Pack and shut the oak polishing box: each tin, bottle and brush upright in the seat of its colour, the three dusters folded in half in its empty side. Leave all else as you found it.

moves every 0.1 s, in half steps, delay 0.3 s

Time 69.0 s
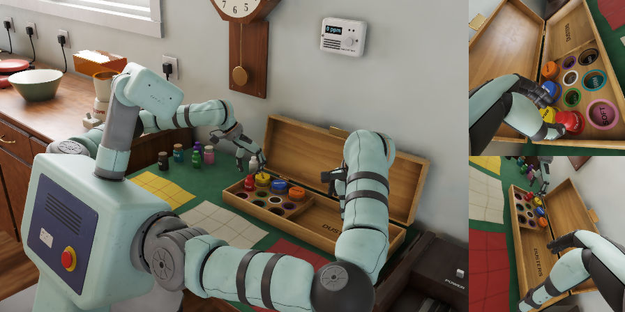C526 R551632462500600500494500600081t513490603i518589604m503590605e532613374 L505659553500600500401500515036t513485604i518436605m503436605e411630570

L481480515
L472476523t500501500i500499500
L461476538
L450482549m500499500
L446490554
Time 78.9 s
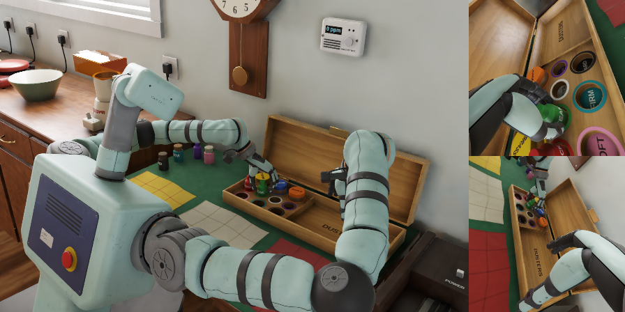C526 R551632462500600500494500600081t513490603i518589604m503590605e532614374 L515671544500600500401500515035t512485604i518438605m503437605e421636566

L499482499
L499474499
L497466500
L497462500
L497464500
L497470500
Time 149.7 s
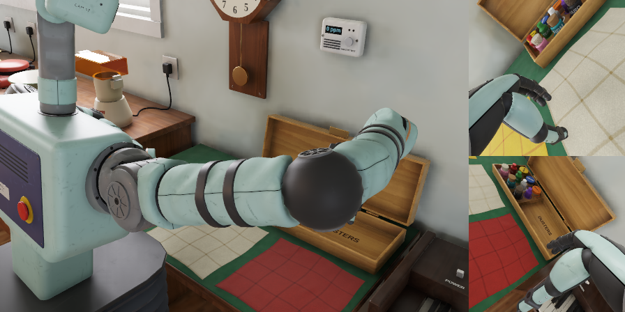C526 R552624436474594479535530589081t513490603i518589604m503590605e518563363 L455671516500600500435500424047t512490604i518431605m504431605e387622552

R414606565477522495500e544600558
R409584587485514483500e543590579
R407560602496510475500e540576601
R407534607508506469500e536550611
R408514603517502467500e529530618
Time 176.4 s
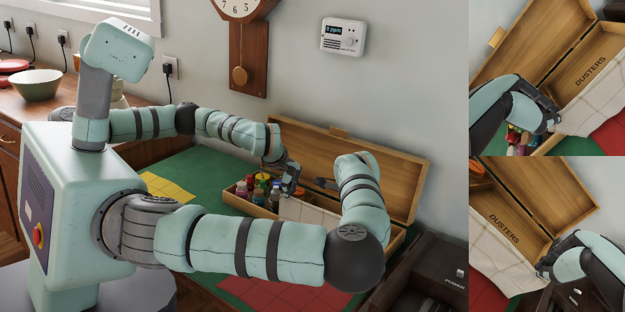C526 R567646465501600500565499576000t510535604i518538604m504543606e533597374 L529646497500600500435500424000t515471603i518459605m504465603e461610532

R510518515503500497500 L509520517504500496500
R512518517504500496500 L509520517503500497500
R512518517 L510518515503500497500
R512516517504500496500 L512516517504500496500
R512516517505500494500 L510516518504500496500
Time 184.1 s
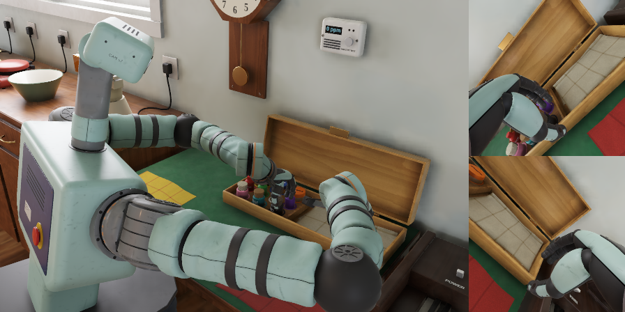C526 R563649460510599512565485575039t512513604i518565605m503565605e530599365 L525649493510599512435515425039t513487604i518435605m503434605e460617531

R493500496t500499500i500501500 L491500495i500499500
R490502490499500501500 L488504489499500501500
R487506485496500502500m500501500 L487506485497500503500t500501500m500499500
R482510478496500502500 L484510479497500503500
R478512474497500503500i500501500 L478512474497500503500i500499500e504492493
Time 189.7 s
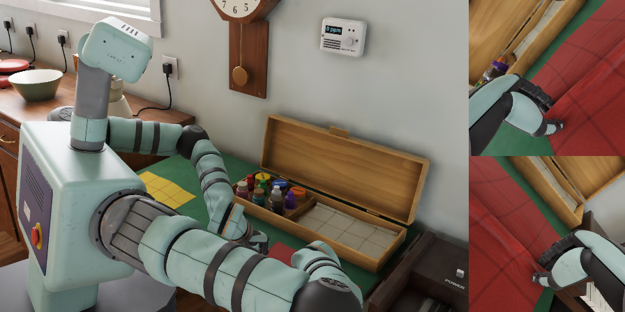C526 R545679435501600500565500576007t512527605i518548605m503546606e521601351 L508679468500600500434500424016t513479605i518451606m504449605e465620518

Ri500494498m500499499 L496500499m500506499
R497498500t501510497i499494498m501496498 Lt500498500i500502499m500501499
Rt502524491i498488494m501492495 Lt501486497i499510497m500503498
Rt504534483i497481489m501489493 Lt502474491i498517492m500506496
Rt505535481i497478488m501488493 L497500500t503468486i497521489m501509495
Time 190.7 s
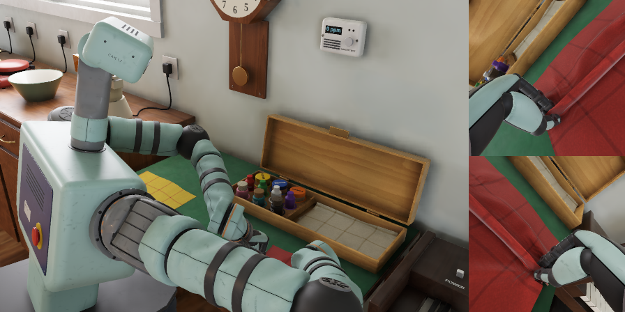C526 R545679435501600500565500576000t512531605i518541605m504540605e521601351 L508679468500600500435500424000t513471603i518460605m505461603e465620518

Lt504470485m501509496
hold
hold
Lt504470485m501509495
hold
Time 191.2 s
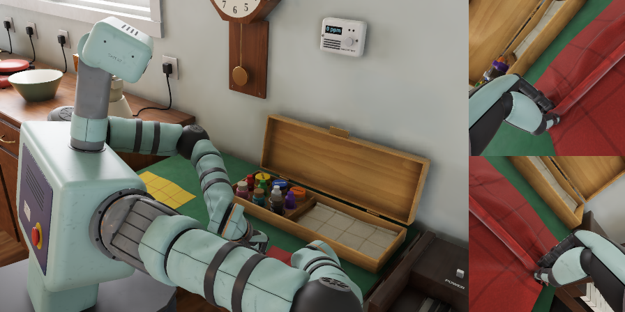C526 R545679435501600500565500576000t512531605i518541605m503540605e521601351 L508679468500600500435500424000t513470603i518461605m504462603e465620518

Lm501509495
hold
Lt504469485
Lm501510495
hold
Lt504469484m501510494
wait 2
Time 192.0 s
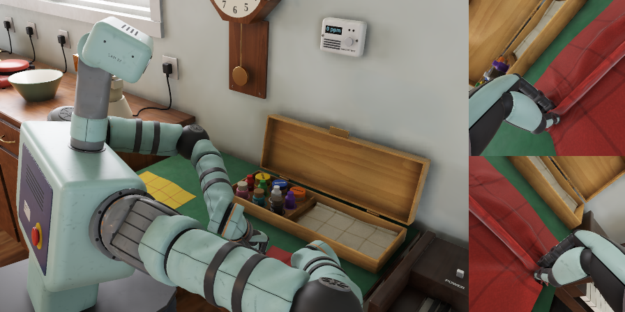C526 R545679435501600500565500576000t512531605i518541605m503540605e521601351 L508679468500600500435500424000t513470604i518460605m504463604e465620518

Lm501510494
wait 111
R499496499 L497498500
R500492500499500501500 L497494500
R500486500 L496488502
R499480501 L496482502
R499474501 L497476503
R500470500 L497470503501500499500
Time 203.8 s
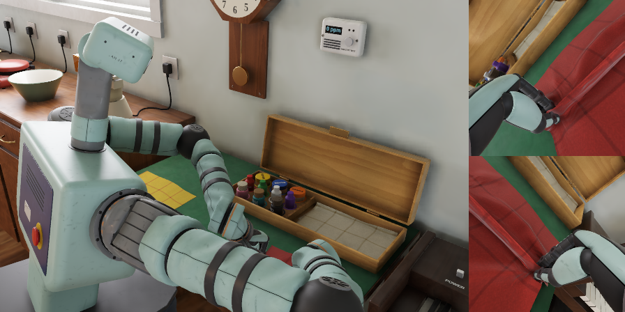C526 R545678435500600499565501576000t512531605i518541605m503540605e521601351 L508678468500600500435500424000t513470604i518461604m504463605e465620518

R499464501 L499464501
R499462501 L499462501
R499462501 L497462503
R500462503 L497462503
R500462503 L499464504
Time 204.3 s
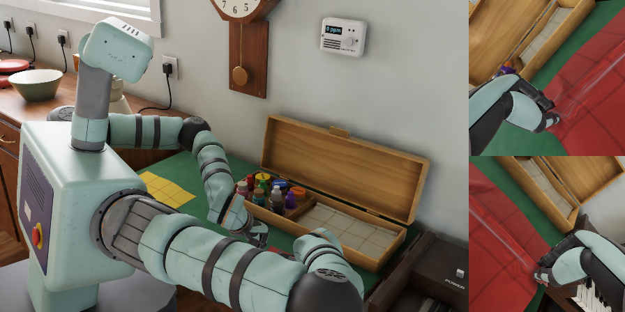C526 R546671435500600499565501576000t512531605i518541605m503540605e520597350 L508671468500600500435500424000t513469604i518461605m504463605e466615518

R500462503 L499464504
R502462504 L500462506e500462503
R502460507503500500500 L500462506e499460504
R502462507 L500464508
R503464508500500500500 L502464510
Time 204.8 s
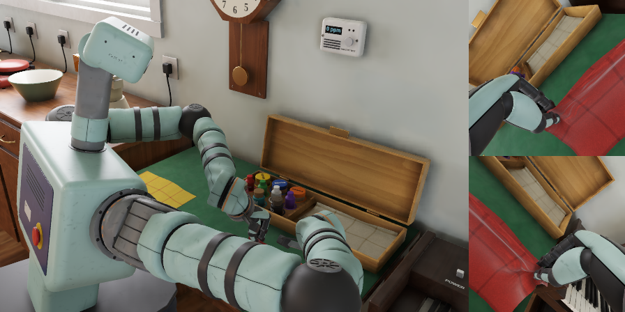C526 R546662436500600499565501576000t512531605i518541605m503540605e518592349 L508662469500600500434500424000t513469604i518461605m504463605e467606519

R505464513 L503464511
R506464514 L505466513
R505464513 L503466514
R505464513 L503466514
R506468514 L505470515
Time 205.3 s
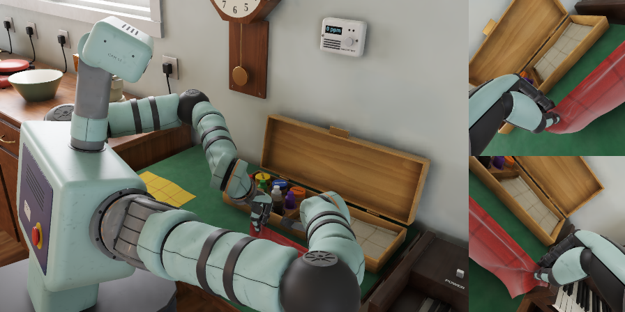C526 R547653438499600500565500576000t512531605i518541605m503540605e518590350 L510653471500600500435500424000t513469604i518461605m504463605e466597521

R506472514 L503474514
R503476511 L503476511
R503480508 L502480510
R500484506 L500486506e499508507
R500488503 L497492503e501510501
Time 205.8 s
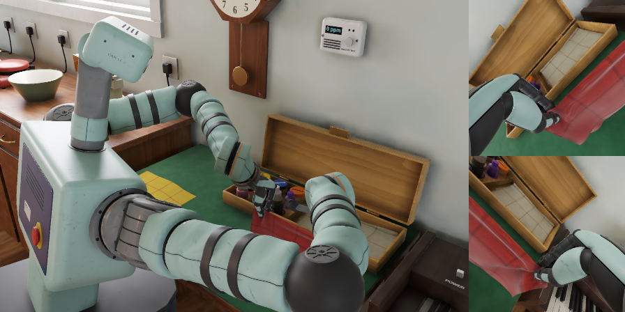C526 R549645442499600500565500576000t512531605i518541605m503540605e519589352 L512645475500600500434500424000t513469604i518461605m504463605e464592524

hold
R499496501 L497496500
L497496500
Lt504469484
hold
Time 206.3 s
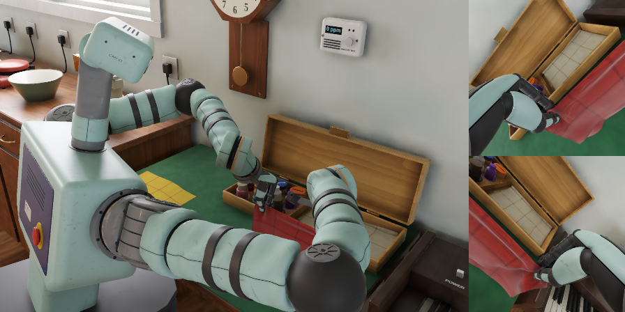C526 R550643443499600500565500576000t512531605i518541605m503540605e520589353 L512643476500600500435500424000t513469604i518461605m504463605e464591525

L496498502
hold
hold
hold
hold
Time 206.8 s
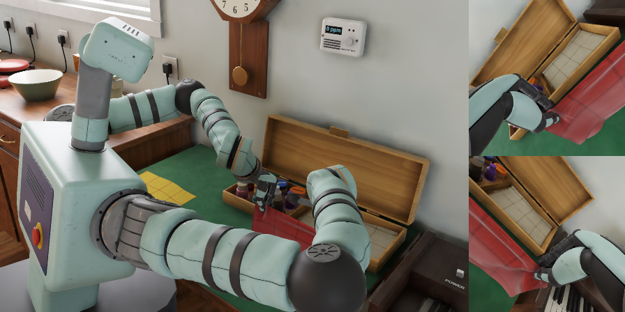C526 R550643443499600500565500576000t512531605i518541605m503540605e520589353 L512643476500600500434500424000t513469604i518460605m504463605e464591525

hold
hold
hold
hold
hold
hold
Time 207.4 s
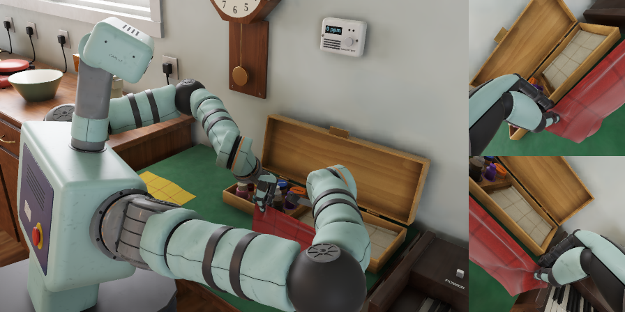C526 R550643443499600500565500576000t512531605i518541605m503540605e520589353 L512643476500600500434500424000t513469604i519460605m504463605e464591525

hold
hold
hold
hold
hold
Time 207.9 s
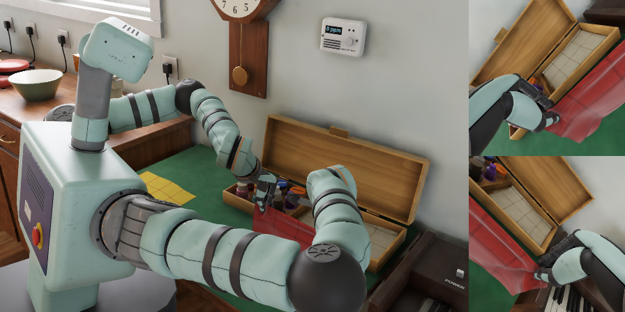C526 R550643443499600500565500576000t512531605i518541605m503540605e520589353 L512643476500600501434500424000t513469604i519460605m504463605e464591525

hold
hold
hold
hold
hold
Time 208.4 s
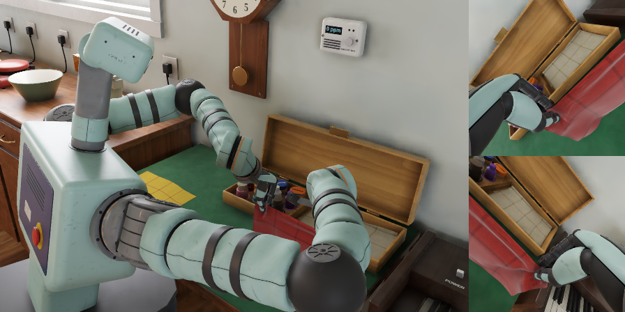C526 R550643443499600500565500576000t512531605i518541605m503540605e520589353 L512643476500600500434500424000t513468604i519460605m504463605e464591525

hold
hold
hold
hold
hold
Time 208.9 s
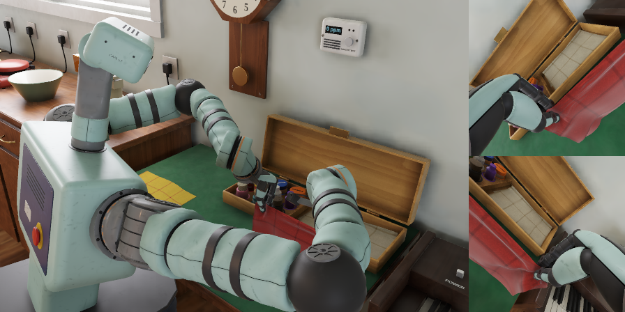C526 R550643443499600500565500576000t512531605i518541605m503540605e520589353 L512643476500600501435500424000t513468604i519460605m504463605e464591525

hold
hold
hold
hold
hold
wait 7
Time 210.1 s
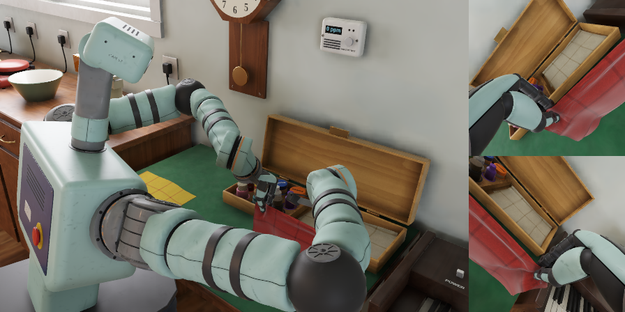C526 R550643443499600500565500576000t512531605i518541605m503540605e520589353 L512643476500600500435500424000t513468604i519460605m504463605e464591525

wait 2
R499496501 L497496503
R502498504 L500496506
R504498507 L505498510
R509498511 L507498513
R512498517 L510498515
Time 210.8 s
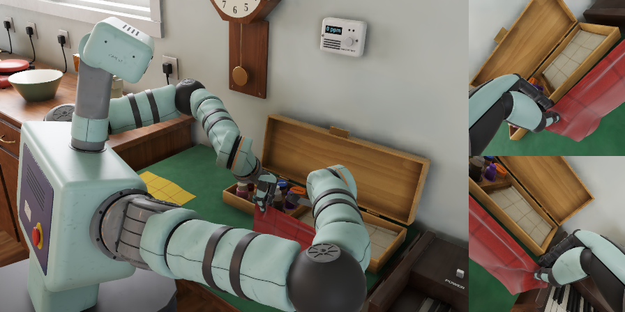C526 R550643443499600500565500576000t512531605i518541605m503540605e520589353 L512643476500600501434500424000t513468604i519460605m504463605e464591525

R515498519 L513500521500500500500
R518498522 L516500524
R518500525 L518500525
R518500525500500497500 L518500525
R519498524 L518500525
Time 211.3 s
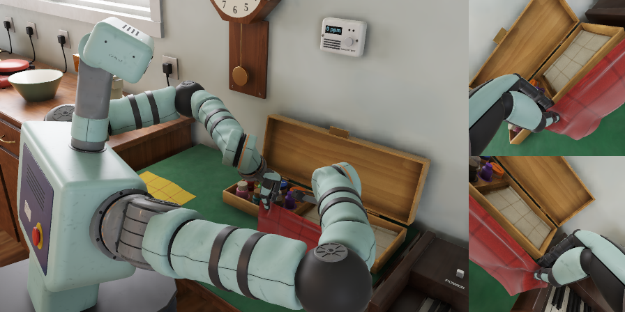C526 R553643447499600500565501576000t512531605i518541605m503540605e523591356 L515643479500600500434500424000t513468604i519460605m504463605e463594527

R519498524 L518498525e497526509
R519498524 L519498526
R520498525 L519500526
R519500526 L516502526
R518500525 L516500526
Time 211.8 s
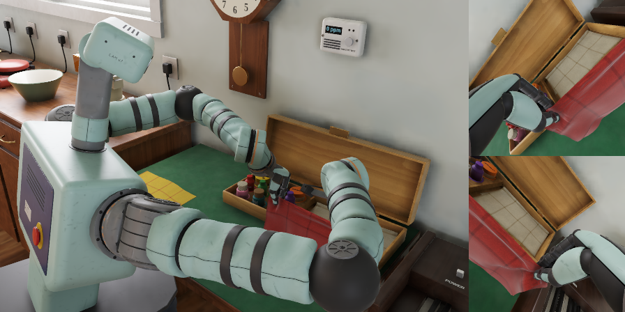C526 R559644453500600500566500576000t512531605i518541605m503540605e528595363 L521644486499600500435500424000t513468604i519460605m504463605e462598529

R519500524 L518500525
R519502524 L518502525
R518504522501498499500 L518504525
R516508521 L516510524500498497500
R516514521503500497500e509510525 L513514521501498496500
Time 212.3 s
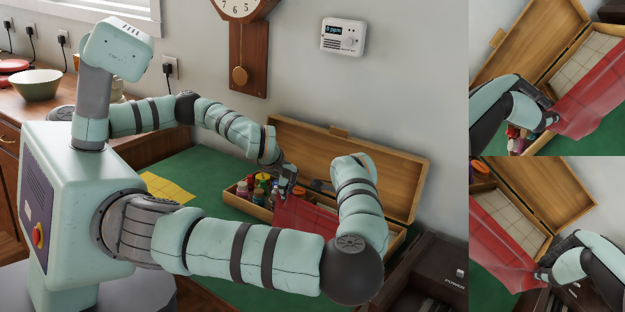C526 R565645460500600500565500576000t512531605i518541605m503540605e532599370 L527645493499600500435500424000t513468604i519460605m504463605e461602531

R513518518e508512521 L512518519503500497500
R513518515 L510520518
R513522515503500497500 L512522517503500497500
R513520515 L512520517
R510520515503500497500 L512520519503500497500
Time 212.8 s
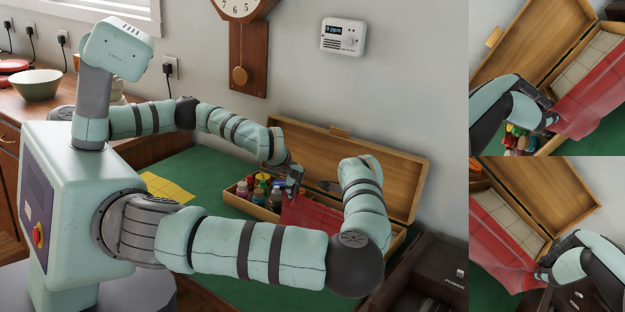C526 R570649466501600501565498576000t512531605i518541605m503540605e534602376 L532649499501600501435501424000t513468604i519460605m504463605e461606532

R512520517503500497500 L512520519503500497500
R513518518503500497500 L512518519503500497500
R515516517503500497500 L512518519503500497500
R515516517504500496500 L512518519504500496500
R515516519 L513516521
